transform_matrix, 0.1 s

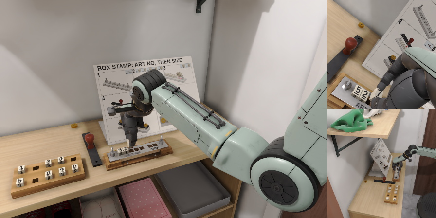R 503 351 75, 1 1 -100, 94 35 2, 6, tips 20 39 148, 21 75 150, 8 54 76, -13 52 67. Camera -139 291 508, 89 -6 -45, -6 -100 3
matrix: -0.349 0.937 0.012 0.503 0.937 0.349 0.012 0.351 0.007 0.016 -1.000 0.075; gripper: 0.006; thumb: 0.020 0.039 0.148; index: 0.021 0.075 0.150; middle: 0.008 0.054 0.076; ring: -0.013 0.052 0.067

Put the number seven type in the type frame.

matrix: -0.346 0.938 0.018 0.504 0.938 0.346 0.009 0.350 0.002 0.020 -1.000 0.066; gripper: 0.000; thumb: 0.021 0.049 0.145; index: 0.023 0.064 0.147; middle: 0.008 0.053 0.077
